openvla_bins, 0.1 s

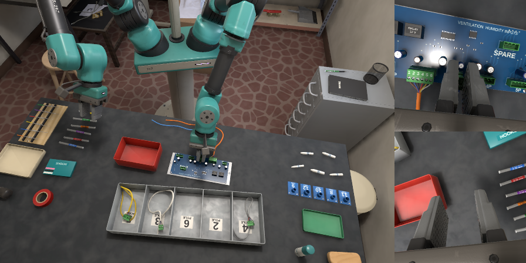R -366 -61 796, -19 89 42, -94 -29 19, 35. L 16 96 886, -9 86 50, -98 -16 10, 9. Camera 851, -1 -53 -85

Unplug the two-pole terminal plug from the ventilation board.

128 128 128 128 128 128 96 129 124 119 124 126 127 0
